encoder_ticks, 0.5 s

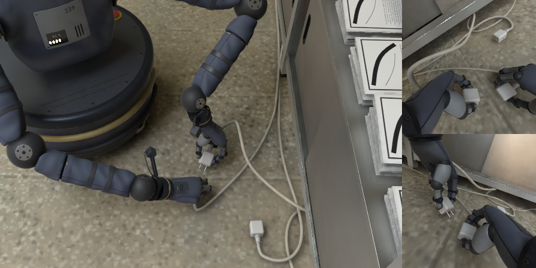R joints 48 0 -82 52 100 -27 -34, 487 190 24, -22 37 -90, 50 84 23, 32, tips 15 22 124, 23 70 125, 5 69 125, -10 40 61, -21 40 56. L joints 65 59 -109 116 -147 68 -39, 425 261 57, 2 -35 -94, -53 -80 29, 31, tips 14 -27 124, 24 -73 125, 7 -75 125, -10 -43 56, -22 -42 51. Torso joints 8. Camera 1080 -137 1273, -50 29 -82, 48 88 2
2589,2049,1113,2638,3185,1739,1660,32,15,22,124,23,70,125,5,69,125,-10,40,61,-21,40,56,2787,2714,810,3369,372,2817,1603,31,14,-27,124,24,-73,125,7,-75,125,-10,-43,56,-22,-42,51,8

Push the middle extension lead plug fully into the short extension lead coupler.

2614,2061,1115,2632,3259,1700,1787,18,19,59,110,22,51,120,5,50,118,-10,41,58,-21,41,53,2802,2699,811,3401,355,2866,1673,17,19,-63,108,21,-52,119,6,-54,118,-10,-43,56,-22,-42,51,7
